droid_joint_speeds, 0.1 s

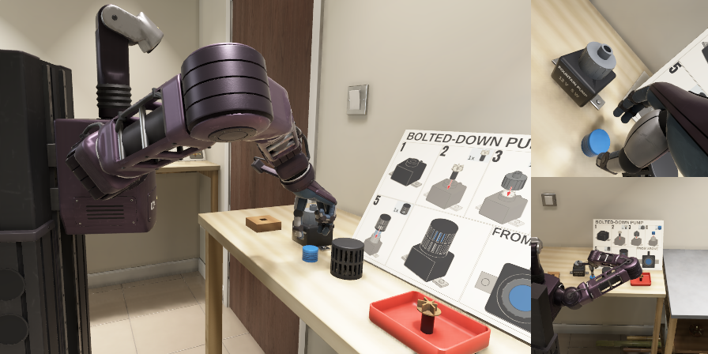R joints 124 53 -123 131 69 -51 62, 441 -113 909, 0 0 -100, 91 42 0, 47, tips 13 9 104, 20 69 105, 5 69 105, -8 34 55, -18 33 50. Torso joints 541. Base. Camera 223 -784 1128, 17 97 -16, 98 -17 3

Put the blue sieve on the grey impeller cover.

[-0.16, 0.00, -0.02, 0.02, -0.23, 0.02, 0.12, 0.41, 0.000, 0.000, 0.000, 0.000, 0.000, 0.000, 0.000, 0.000, 0.000, 0.000, 0.000, 0.000, 0.000, 0.000, 0.000, 0.000, 0.000, 0.000, 0.00]
